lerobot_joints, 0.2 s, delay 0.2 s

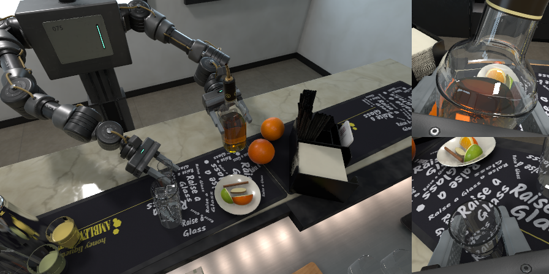R joints 78 -7 -80 41 -26 -8 -105, 783 154 38, 61 63 -47, 72 -69 0, 39. L joints 57 42 -34 92 -35 -48 -114, 773 367 154, 95 1 -31, -4 -99 -16, 78. Torso joints 891. Camera 1204 88 614, -64 28 -71, 40 92 -1
{"right_j1.pos": 78.1, "right_j2.pos": -6.8, "right_j3.pos": -79.7, "right_j4.pos": 41.1, "right_j5.pos": -25.6, "right_j6.pos": -8.3, "right_j7.pos": -104.6, "right_grip.pos": 36, "left_j1.pos": 56.6, "left_j2.pos": 42.2, "left_j3.pos": -33.9, "left_j4.pos": 92.4, "left_j5.pos": -34.9, "left_j6.pos": -48.1, "left_j7.pos": -114.0, "left_grip.pos": 71, "t1.pos": 890.8}

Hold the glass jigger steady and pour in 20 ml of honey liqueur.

{"right_j1.pos": 78.0, "right_j2.pos": -6.7, "right_j3.pos": -79.7, "right_j4.pos": 41.3, "right_j5.pos": -25.6, "right_j6.pos": -8.4, "right_j7.pos": -104.5, "right_grip.pos": 27, "left_j1.pos": 58.5, "left_j2.pos": 43.9, "left_j3.pos": -39.9, "left_j4.pos": 103.8, "left_j5.pos": -41.0, "left_j6.pos": -66.5, "left_j7.pos": -116.5, "left_grip.pos": 62, "t1.pos": 891.0}
